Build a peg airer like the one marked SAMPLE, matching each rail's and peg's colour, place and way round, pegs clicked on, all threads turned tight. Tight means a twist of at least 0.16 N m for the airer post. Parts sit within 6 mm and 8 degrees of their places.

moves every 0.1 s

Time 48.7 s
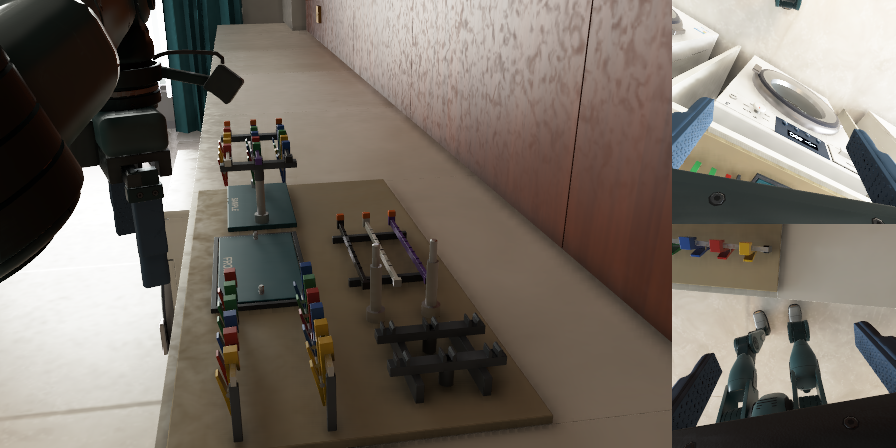C522 R458557381500600500545500411110e464514307 L392558428500600500455500589110e354507493

hold
B500501498
B499503491
B499506482
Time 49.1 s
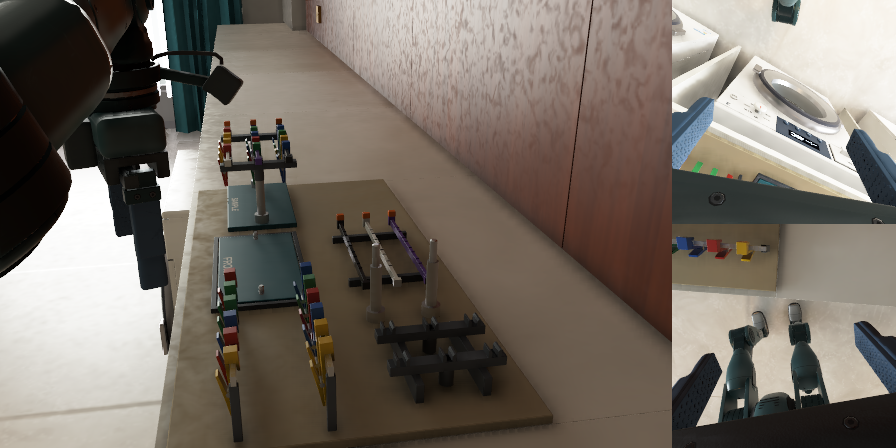C522 R457557379500600500543500410110e463514306 L393558428500600500457500590110e355507493

B499510472
B498513463
B497515456
B497518449
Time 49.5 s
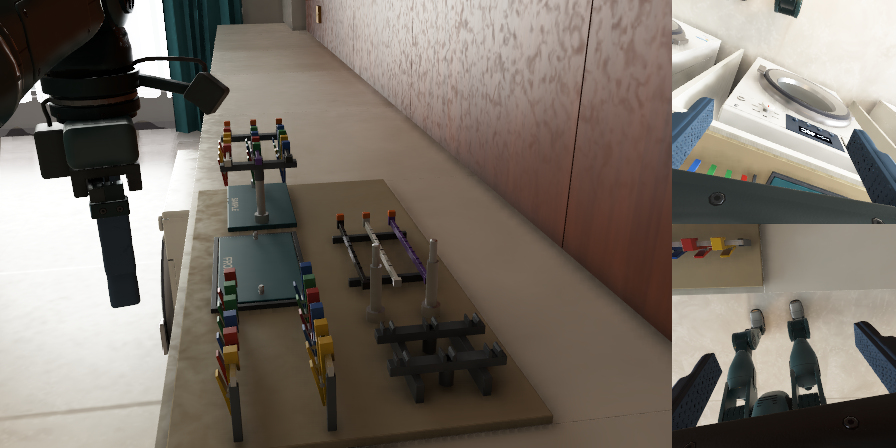C522 R455557372500600500533500405110e453514299 L396558428500600500468500595110e366507497

B497520441
B497522435
B497524430
B497526425
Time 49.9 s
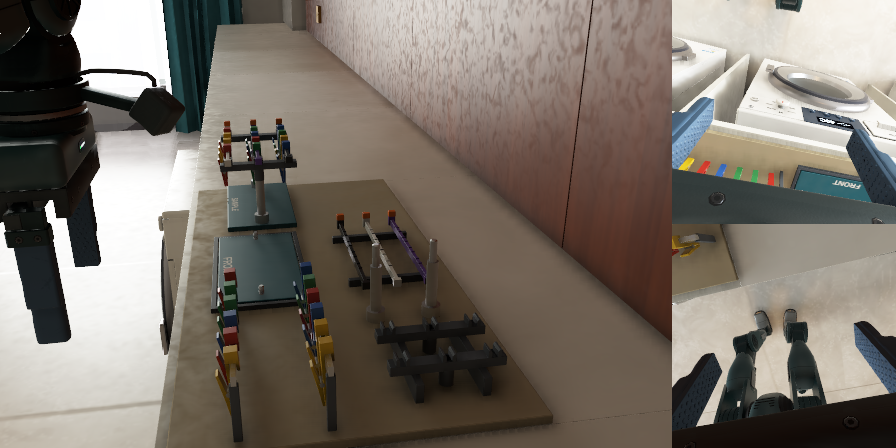C522 R449557360500600501513500401110e434514290 L403558427500600500487500599110e385507500

B497528422
B497528420
B497528419
B497528419
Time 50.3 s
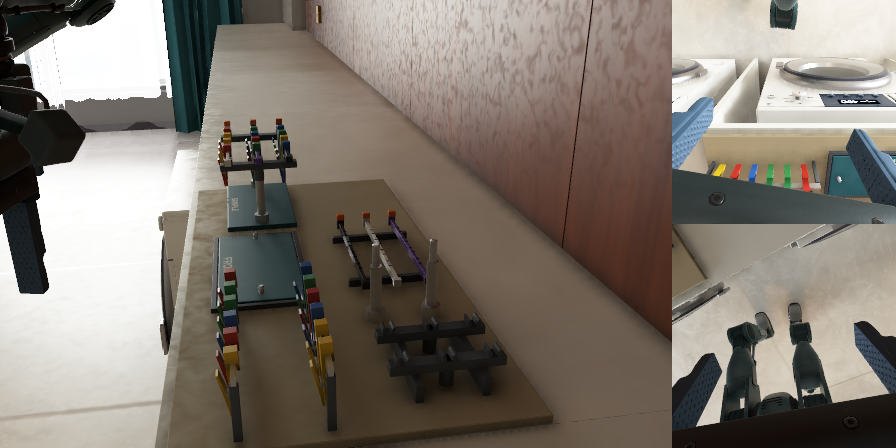C522 R438557349500600500489500401110e407514283 L410558424500600500512500599110e410507500

B497528420
B497527421
B497526423
B497525428
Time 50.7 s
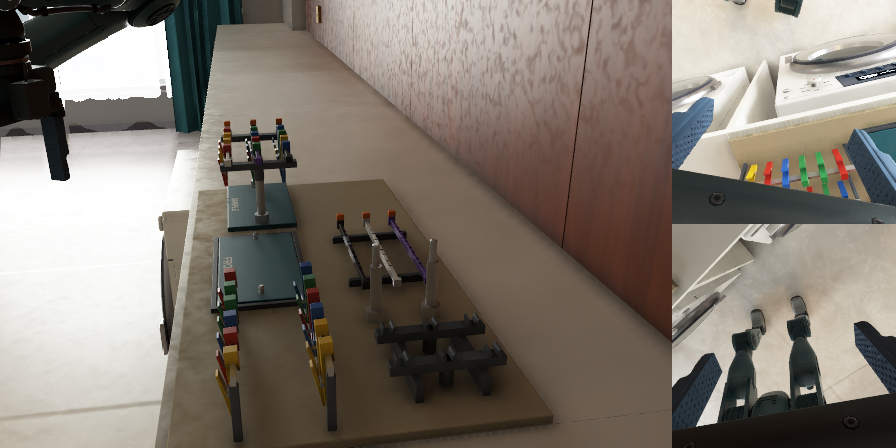C522 R426557340501600500466500406110e379514284 L416558420500600500535500594110e434507493

B497523434
B497521439
B497519445
B498517452
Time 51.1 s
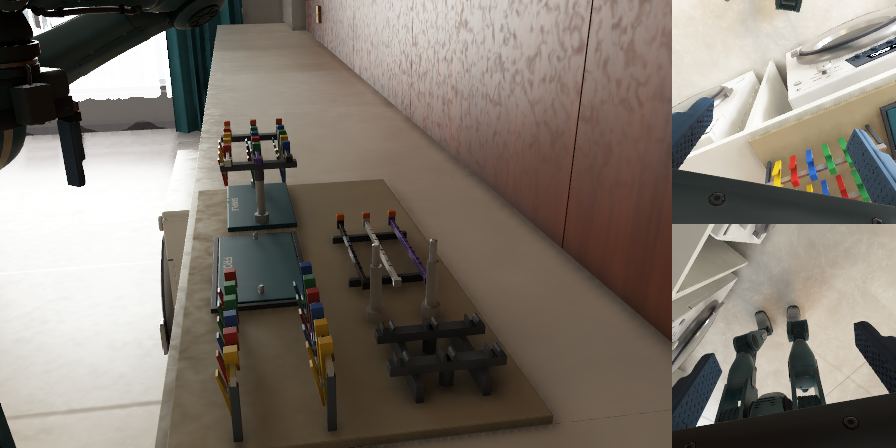C522 R415557335501600500449500414110e359514289 L420558416500600500551500586110e452507484

B498514461
B498511469
B499507478
B500504487
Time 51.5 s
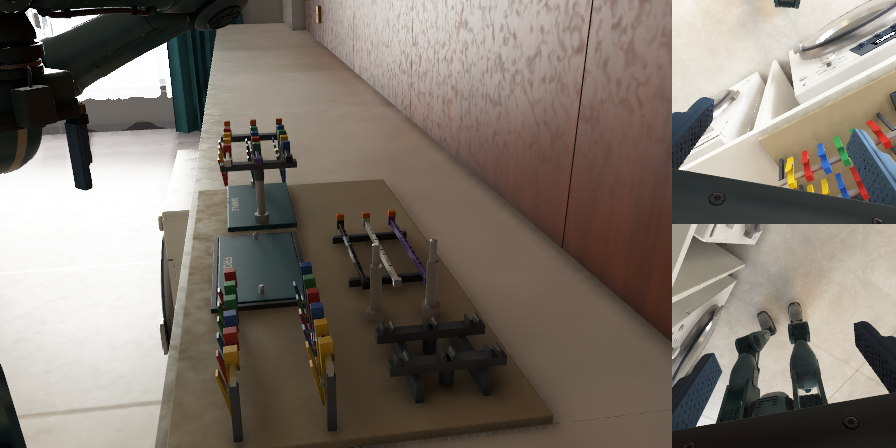C522 R410557334501600500442500418110e348514293 L421558414500600500558500581110e460507478

hold
hold
hold
hold
hold
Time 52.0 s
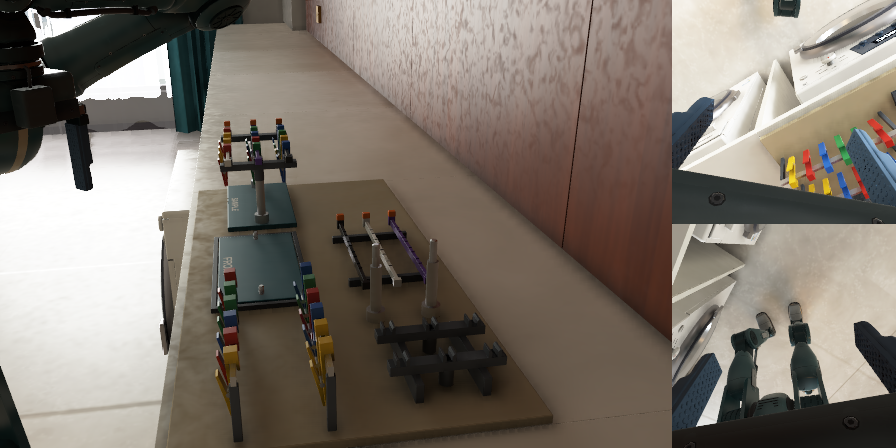C522 R410557333501600500442500419110e348514293 L421558413500600500558500581110e461507477

hold
L501500499500499500500
L504498496499495501500
L510496491497488502500e502507503
L518495486495480503500e504512504
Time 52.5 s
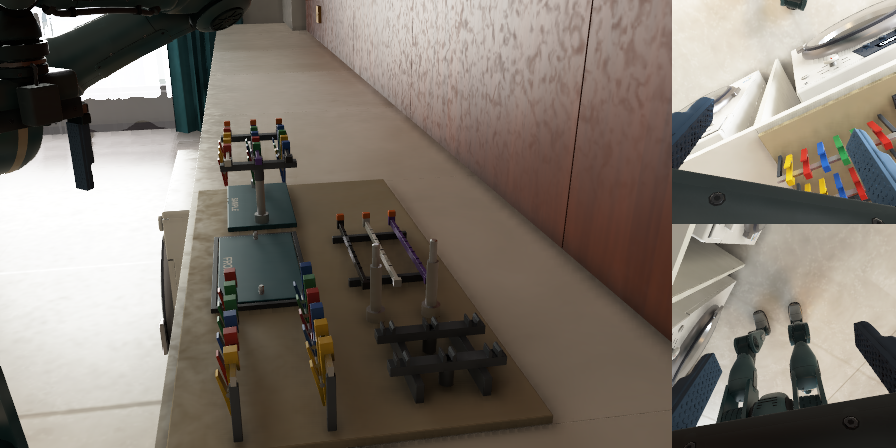C522 R410557333501600500442500419110e348514293 L423557412499600498551502586110e461508478

L527494482494472504500e505516506
L536494481493464505500e504518508
L546495482494458506500e504521509
L556497486494451508500e503523511
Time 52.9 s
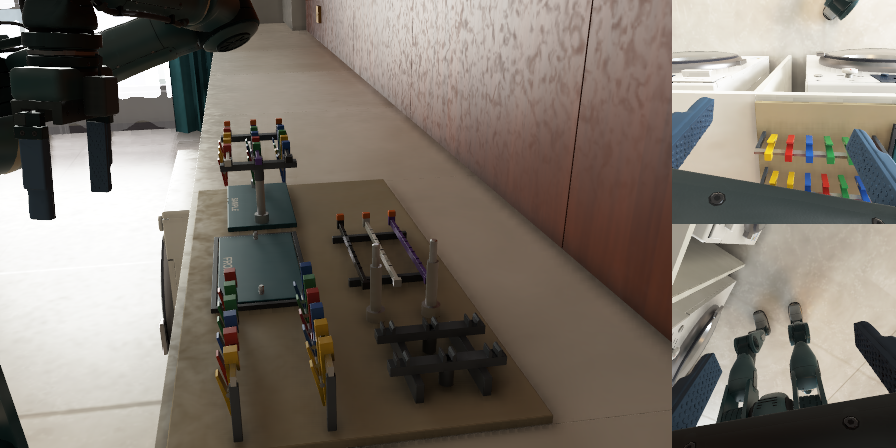C522 R410557333501600500442500419110e348514293 L439555404495599488501512599110e463515481

L564502492495446509500e502525513
L571508502497442509500e500524515
L577515513499439510500e499526514
L577521524501438510500e497524516
